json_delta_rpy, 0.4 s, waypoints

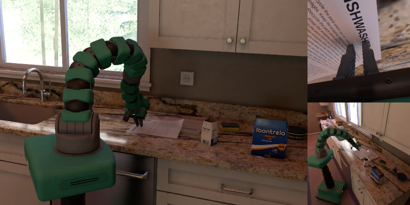R 487 441 16, 40 36 -84, -68 74 -1, 14. Camera -260 -1191 619, 44 86 -26, 89 -45 3

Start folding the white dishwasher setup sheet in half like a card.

{"arm": {"position": {"x": -71.9, "y": -30.9, "z": 0.0}, "rotation": {"roll": -0.3, "pitch": 0.3, "yaw": 1.8}}}
